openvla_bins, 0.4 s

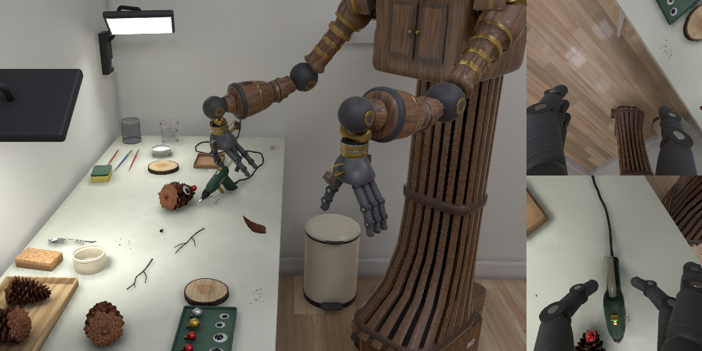R -119 -33 2053, 17 80 58, 83 21 -52, 47, tips 0 -33 144, 23 97 134, 0 32 147, -23 95 135. L 194 88 1324, 1 92 39, -67 -28 68, 126, tips 0 76 145, 23 -74 147, 0 -74 147, -23 -74 147. Camera 860, 0 -92 -39

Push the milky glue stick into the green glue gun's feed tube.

128 128 128 128 128 128 255 128 114 126 128 130 127 128 143 126 128 131 126 128 128 128 128 128 128 255 128 128 128 128 128 128 128 128 128 128 128 128
